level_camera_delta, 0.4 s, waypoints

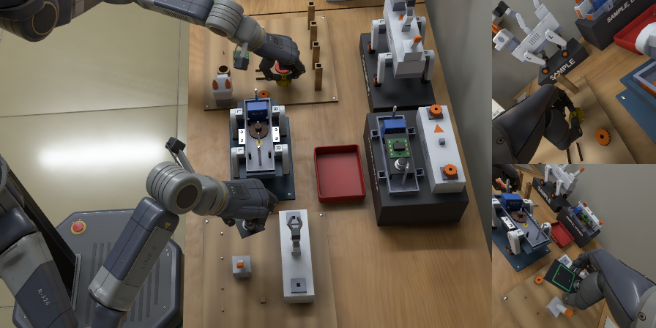R -70 1036 531, 0 100 0, 93 0 37, 44, tips 15 15 125, 23 73 125, 6 74 125, -10 41 59, -22 41 54. L 12 1159 952, 5 100 0, -100 5 -3, 3, tips 18 -34 106, 19 -58 108, 6 -45 63, -10 -43 56, -22 -42 51. Base. Camera 1181, -6 85 53, 100 7 0

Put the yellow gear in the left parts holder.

R500500499500500500485t500507500i500496499m500498499r500500501l500500500 L500512500500501500497t499499499i500503499m500501504r500501503l501501503 B500500500
